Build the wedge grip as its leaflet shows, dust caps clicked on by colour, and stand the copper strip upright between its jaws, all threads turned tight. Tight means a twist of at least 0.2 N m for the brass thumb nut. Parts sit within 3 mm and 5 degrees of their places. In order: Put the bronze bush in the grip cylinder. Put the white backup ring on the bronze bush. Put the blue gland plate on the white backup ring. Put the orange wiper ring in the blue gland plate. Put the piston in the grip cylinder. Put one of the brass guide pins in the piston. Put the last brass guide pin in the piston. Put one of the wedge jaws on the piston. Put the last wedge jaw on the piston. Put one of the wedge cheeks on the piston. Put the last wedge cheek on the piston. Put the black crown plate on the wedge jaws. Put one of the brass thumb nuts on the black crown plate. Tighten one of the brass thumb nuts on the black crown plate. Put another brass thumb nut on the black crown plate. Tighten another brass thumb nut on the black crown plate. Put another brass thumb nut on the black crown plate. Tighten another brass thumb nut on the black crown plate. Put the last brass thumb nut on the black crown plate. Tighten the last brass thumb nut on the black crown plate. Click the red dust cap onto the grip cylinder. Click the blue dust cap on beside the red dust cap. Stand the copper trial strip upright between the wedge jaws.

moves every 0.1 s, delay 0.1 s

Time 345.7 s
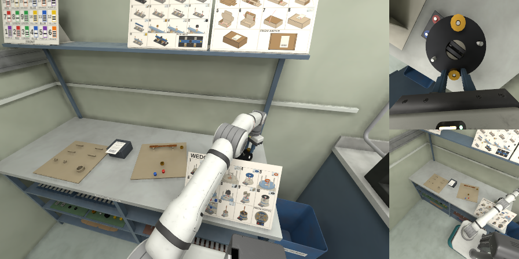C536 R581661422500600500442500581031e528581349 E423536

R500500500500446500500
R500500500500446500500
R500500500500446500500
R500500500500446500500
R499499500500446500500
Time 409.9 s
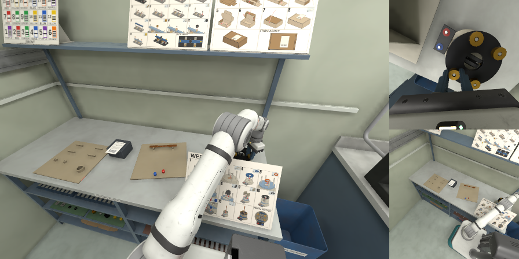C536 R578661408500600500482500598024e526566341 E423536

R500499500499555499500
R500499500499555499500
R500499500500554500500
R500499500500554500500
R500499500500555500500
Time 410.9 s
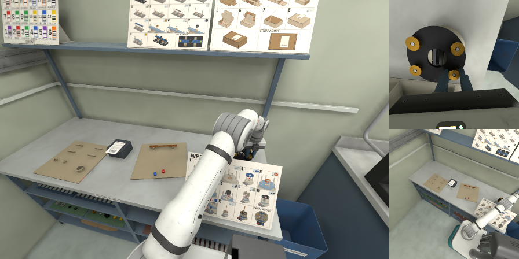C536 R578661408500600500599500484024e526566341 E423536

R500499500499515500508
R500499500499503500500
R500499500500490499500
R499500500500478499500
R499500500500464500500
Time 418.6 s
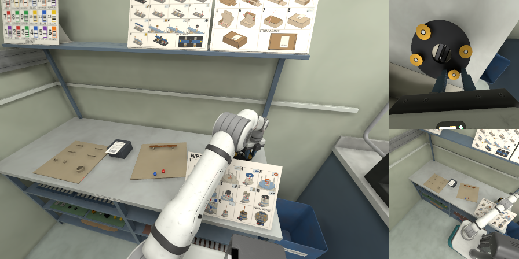C536 R578661408500600500593500538032e526566341 E423536

R500499500500445500500
R500500500500445500500
R500500500499446500500
R500500500499446501500
R500499500500446501500
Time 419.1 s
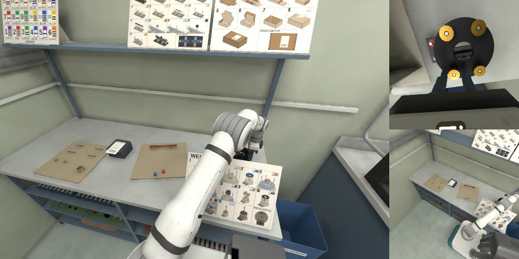C536 R578661408500600500510500599032e526566341 E423536

R500500500500446501500
R499500500500445500500
R499500500500445500500
R500499500500446500500
R500499499500446500500
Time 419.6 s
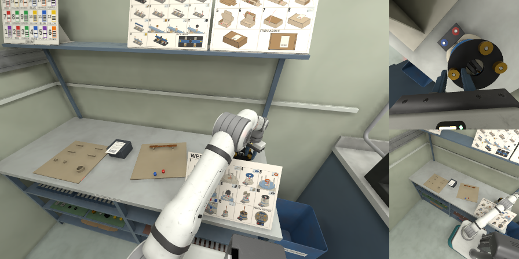C536 R578661408500600500422500563032e526566341 E423536

R500500500500445500500
R500500500500445501500
R500500500500448501500
R500500500500458500500
R499500500500470500500
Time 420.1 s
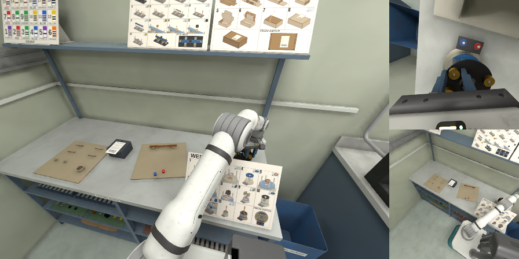C536 R578661408500600500402500480032e526566341 E423536

R499500500500484500500
R500500500
hold
R500499500500500500483
hold
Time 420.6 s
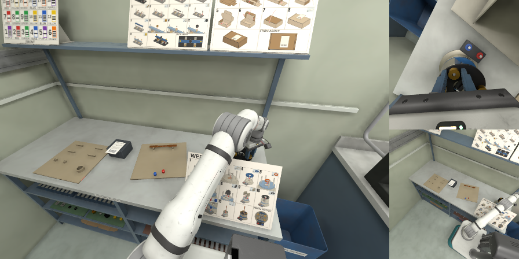C536 R578661408500600500411500454032e526566341 E423536

hold
hold
hold
hold
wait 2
R500500500500510500500
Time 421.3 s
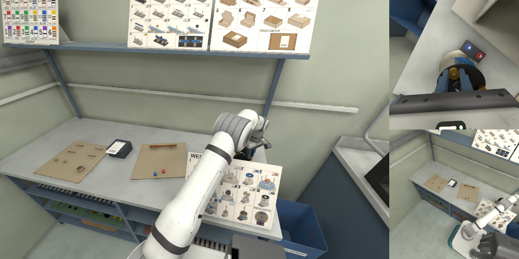C536 R578661408500600500411500454024e526566341 E423536

R500500500500522500500
R500500500500537499500
R500500500500549499500
R500500500500555499500
R500500500500556499500
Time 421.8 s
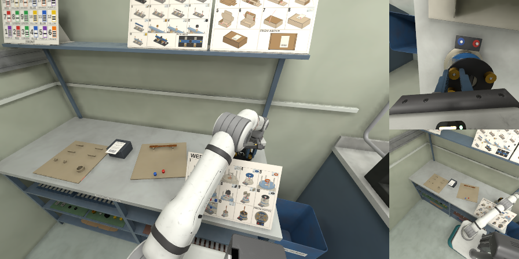C536 R578661408500600500402500521024e526566341 E423536

R500500500500556499500
R500500500500555499500
R500500500499555500500
R500500500499556500500
R500500500500556499500
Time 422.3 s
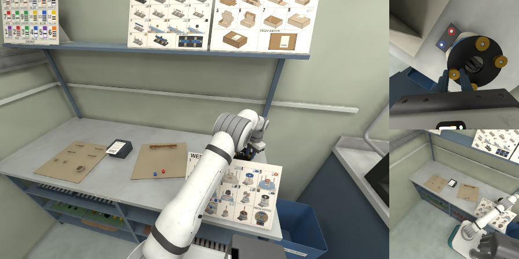C536 R578661408500600500456500590024e526566341 E423536

R500500500500556499500
R500500500499556499500
R500500500500556500500
R500500500500556500500
R500500500500554500500
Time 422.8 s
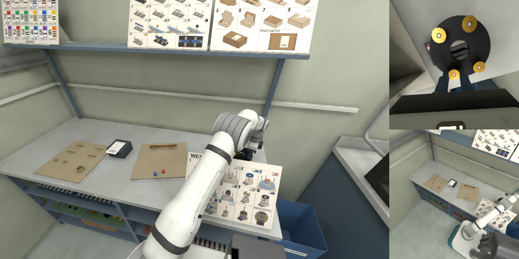C536 R578661408500600500561500579024e526566341 E423536

R500500500500544500500
R500499500500531500500
R499499500500518500500
hold
hold
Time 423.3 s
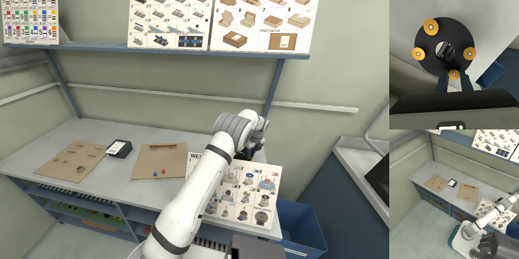C536 R578661408500600500591500542025e526566341 E423536

R500500500
R500500500500501500510
R500500500500501500508
hold
hold
hold
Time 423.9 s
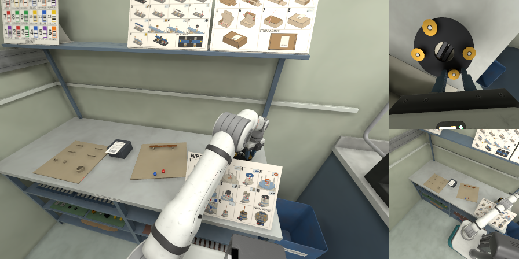C536 R578661408500600500591500541033e526566341 E423536

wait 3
R499491500
R498482501
R487471502
R474468504500499500500
R455476506500498500500
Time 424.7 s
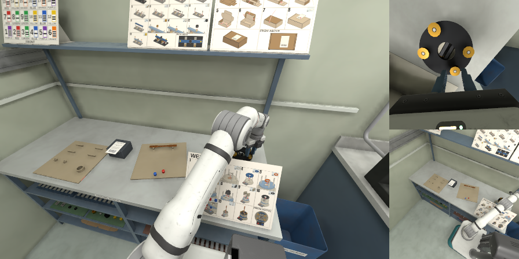C536 R576655409500600500591500541033e523563340 E423536

R442489508501498500500
R435497508501498501500
R435498508501498501500
R435500506501498501500
R435501505501498501500
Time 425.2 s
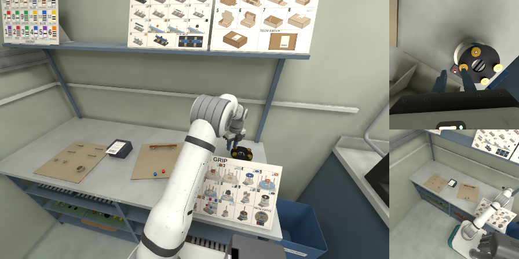C536 R544648413499600502589500545033e504548338 E423536

R434503503
R435505502501498501500
R435507500501498501500
R435508498501498501500
R435510496501498501500
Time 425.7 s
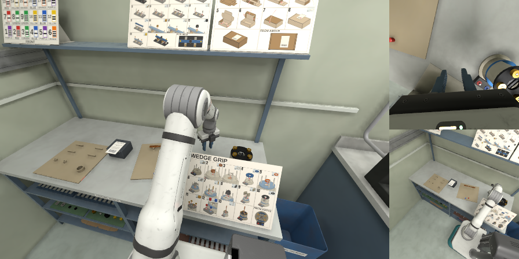C536 R513651414498600504588500547033e492543336 E423536

R436512494501498501500
R437514492501498501500
R437516491501498501500
R437516490501498501500
R439517490501498501500
